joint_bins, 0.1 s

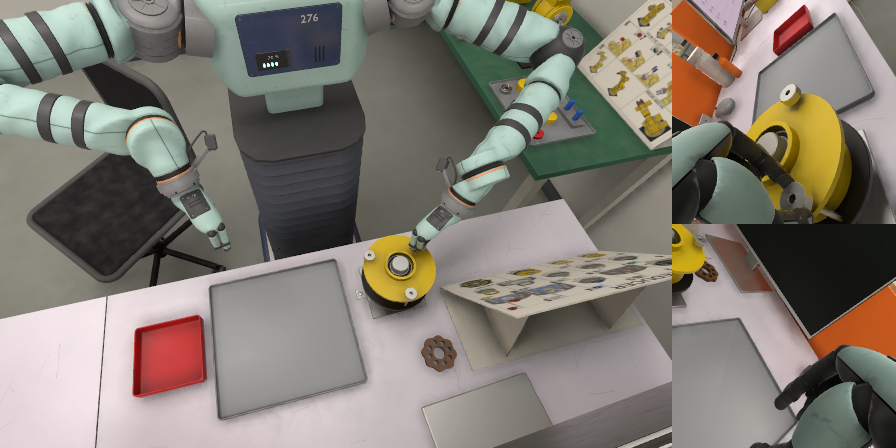R joints 76 86 -80 144 66 -67 89, 380 -199 245, 0 0 -100, 94 35 0, 20, tips 13 17 104, 13 62 106, 6 37 62. L joints 50 71 -63 114 91 -46 0, 426 194 139, 1 1 -100, -47 89 1, 8, tips 12 -25 104, 13 -56 105, 6 -36 55. Torso joints 282. Base. Camera 732 -68 832, -49 12 -86, 23 97 1

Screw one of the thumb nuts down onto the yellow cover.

128 128 128 128 128 128 128 65 128 128 128 128 128 128 128 128 128 131 120 131 112 165 100 79 0 128 128 128 128 128 128 128 128 128 128 128 128 128
